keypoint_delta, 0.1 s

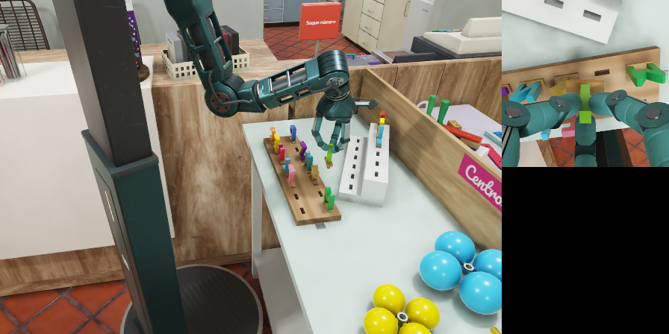R 210 518 858, 0 100 0, -50 -1 -87, 8, tips 0 -13 152, 11 6 152, -11 6 152. Base. Camera 677, 0 56 83, 100 1 0

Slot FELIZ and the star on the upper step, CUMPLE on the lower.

R544488521499500492505501509t500508497i490494495m507496496 B500500500
